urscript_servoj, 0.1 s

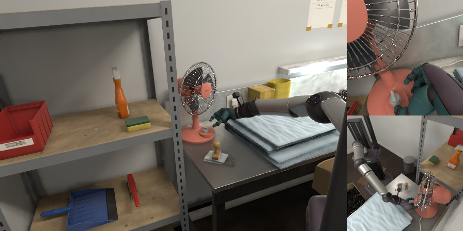R joints -24 84 37 30 29 34 -18, 635 581 887, -40 70 -59, 85 52 3, 32, tips 15 14 124, 15 79 125, 6 43 74, -10 40 66, -21 40 59. Torso joints 654. Camera -401 252 1382, 82 44 -38, 44 -89 -8
servoj([-0.4211, 1.4740, 0.6495, 0.5160, 0.5139, 0.5877, -0.3110])
rq_move(170)
set_thumb([0.015, 0.014, 0.124])
set_index([0.015, 0.079, 0.125])
set_middle([0.006, 0.043, 0.074])
set_ring([-0.010, 0.040, 0.066])
set_little([-0.021, 0.040, 0.059])
set_torso([0.654])

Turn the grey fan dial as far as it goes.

servoj([-0.4706, 1.5220, 0.6412, 0.4387, 0.5077, 0.6045, -0.2976])
rq_move(184)
set_thumb([0.015, 0.017, 0.124])
set_index([0.015, 0.077, 0.125])
